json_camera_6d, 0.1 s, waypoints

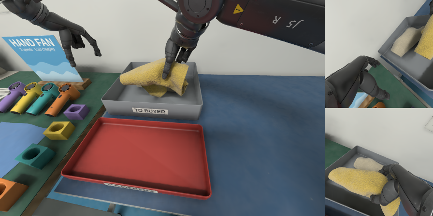R 15 -128 375, -27 65 71, 16 -69 70, 60, tips 16 9 124, 24 83 126, 5 83 125, -10 43 56, -22 41 51. L -284 -188 426, 5 72 70, -45 64 -62, 90, tips 15 6 124, 23 -100 126, 6 -99 125, -10 -40 66, -22 -39 59. Base. Head 8 22. Camera 1114, -5 -72 -69
{"right": {"position": [0.015, -0.128, 0.375], "rotation": [-0.949, -0.305, -0.083, 0.161, -0.692, 0.704], "gripper": 0.060, "thumb": [0.016, 0.009, 0.124], "index": [0.024, 0.083, 0.126], "middle": [0.005, 0.083, 0.125], "ring": [-0.010, 0.043, 0.056], "little": [-0.022, 0.041, 0.051]}, "left": {"position": [-0.284, -0.188, 0.426], "rotation": [0.891, 0.281, -0.357, -0.451, 0.638, -0.624], "gripper": 0.090, "thumb": [0.015, 0.006, 0.124], "index": [0.023, -0.100, 0.126], "middle": [0.006, -0.099, 0.125], "ring": [-0.010, -0.040, 0.066], "little": [-0.022, -0.039, 0.059]}, "base": [0.000, 0.000, 0.000], "head": [0.141, 0.383]}

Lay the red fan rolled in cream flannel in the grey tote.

{"right": {"position": [0.006, -0.094, 0.403], "rotation": [-0.960, -0.267, -0.083, 0.132, -0.696, 0.706], "gripper": 0.045, "thumb": [0.018, 0.050, 0.114], "index": [0.022, 0.062, 0.122], "middle": [0.005, 0.062, 0.120], "ring": [-0.010, 0.043, 0.056], "little": [-0.021, 0.041, 0.052]}, "left": {"position": [-0.284, -0.188, 0.426], "rotation": [0.895, 0.275, -0.351, -0.443, 0.638, -0.629], "gripper": 0.089, "thumb": [0.015, 0.006, 0.125], "index": [0.023, -0.100, 0.125], "middle": [0.006, -0.100, 0.126], "ring": [-0.010, -0.040, 0.066], "little": [-0.021, -0.040, 0.059]}, "base": [0.000, 0.000, 0.000], "head": [0.151, 0.384]}
